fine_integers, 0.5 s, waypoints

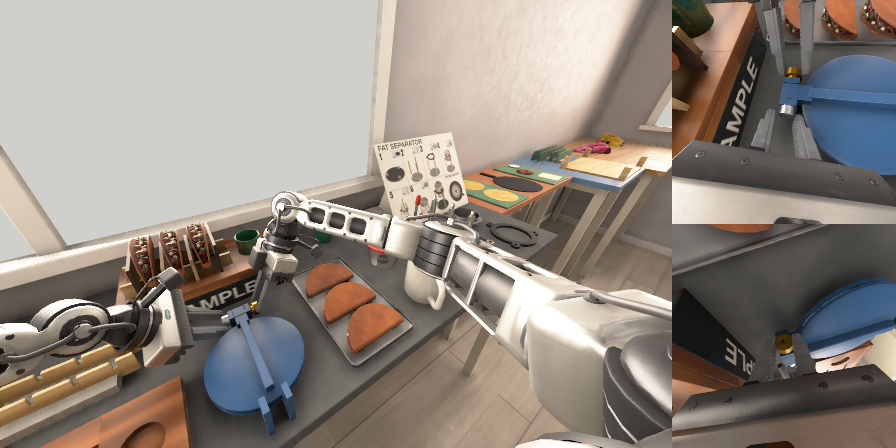R 509 -108 46, -12 48 -87, -99 -3 12, 24. L 508 -23 37, 21 -70 -68, -96 -3 -27, 26. Base. Head -32 30. Camera 117 -48 443, 73 -46 -50, -54 -84 0
50875,-10847,4582,-19903,19869,6371,2388,50755,-2261,3748,17569,-19201,10213,2572,0,0,0,-5660,5249

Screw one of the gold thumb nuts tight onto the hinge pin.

50428,-11066,4295,-19134,17141,1685,1427,50788,-2315,3797,17934,-16366,5901,1452,-8,3,-1,-5647,5249
